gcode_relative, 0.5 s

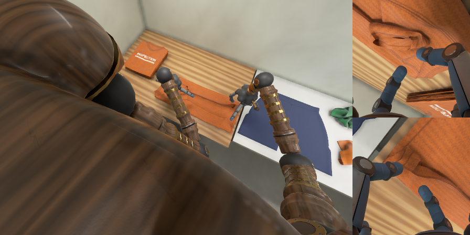R 667 -85 873, 7 1 -100, -18 98 0, 45, tips 0 -33 179, 146 0 158, 0 32 178, -147 0 157. L 463 343 908, 38 8 -92, -91 -16 -39, 31, tips 0 25 179, 146 0 158, 0 -25 179, -146 0 157. Base. Head 38 70. Camera 79 32 1656, 26 21 -94, 61 -79 0

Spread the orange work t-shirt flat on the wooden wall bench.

T1 G91 G1 X0.0 Y0.0 Z0.0 A0.0 B0.0 C0.0 S45.2
T2 G91 G1 X9.6 Y-4.3 Z10.3 A-1.7 B8.7 C0.1 S30.7
